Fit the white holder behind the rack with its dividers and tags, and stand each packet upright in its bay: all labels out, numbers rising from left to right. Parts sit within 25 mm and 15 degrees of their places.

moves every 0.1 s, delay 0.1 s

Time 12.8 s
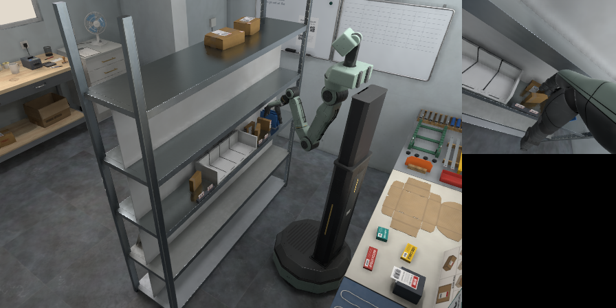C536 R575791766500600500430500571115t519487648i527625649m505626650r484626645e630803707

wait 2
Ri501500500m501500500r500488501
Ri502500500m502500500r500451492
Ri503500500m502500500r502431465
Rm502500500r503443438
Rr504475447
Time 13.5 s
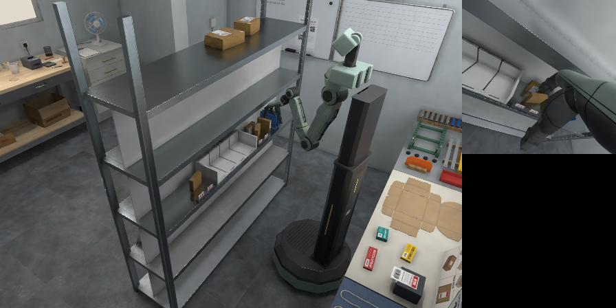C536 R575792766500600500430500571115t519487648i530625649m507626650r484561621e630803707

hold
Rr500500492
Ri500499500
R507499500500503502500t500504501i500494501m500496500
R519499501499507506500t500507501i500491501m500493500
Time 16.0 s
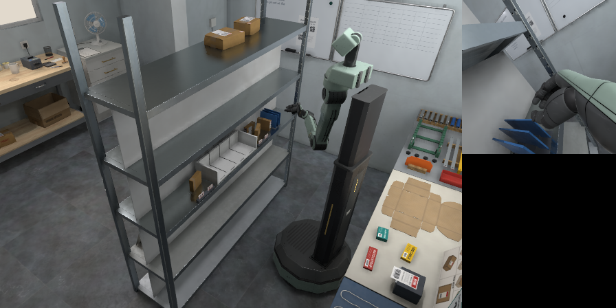C536 R615819850423537552556500583014t520540648i531572650m508573650r487549579e646804708

hold
R500501501
R500505501e500505500
R500513500e500513500
R499521499e500519499
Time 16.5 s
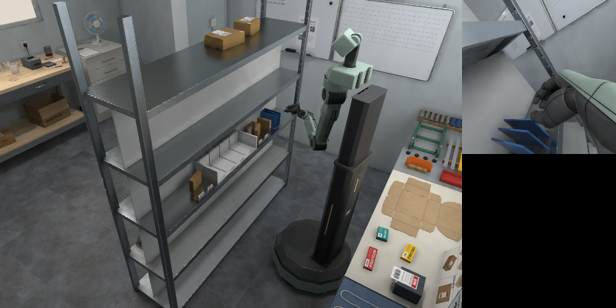C536 R615820850423538552556500583016t520539649i530574650m508574650r487549580e646805708

R499524500e500521500
R500524500e500521500
R500521500e500520500
R500515500e500520500
R500506500e500513500
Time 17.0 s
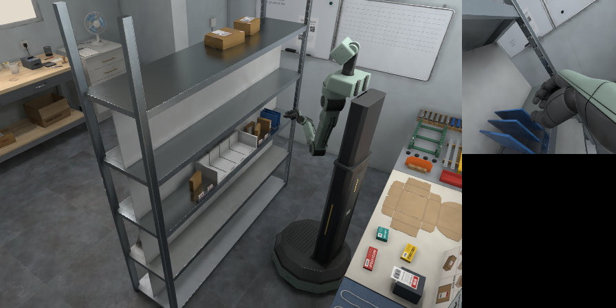C536 R615833850423538552556500583016t520539649i530574650m508574650r487549580e646816708

hold
hold
hold
hold
R492503505
R485506510
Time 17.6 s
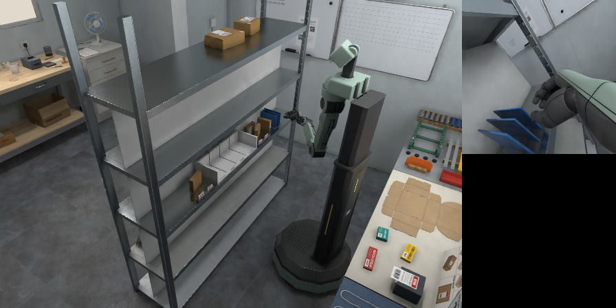C536 R615834850423538552556500583016t520539649i530574650m508574650r487549580e646819708

R481507512
R480506512
R482503512501501500500
R485502510
R491501506500500500500
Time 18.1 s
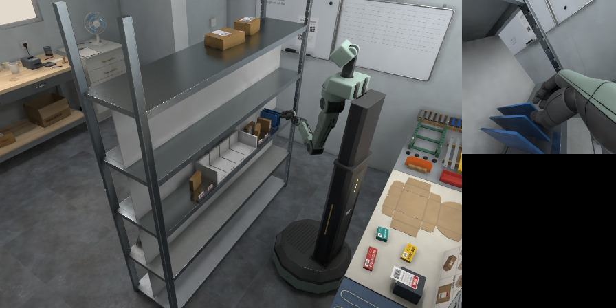C536 R605836856423537552556500583016t520539649i530574650m508574650r487549580e643817715

R497501502
hold
hold
Rt500504500i500496500m500496500
Rt500506500i500495500m500495500
Rt500506500i500495500m500495500
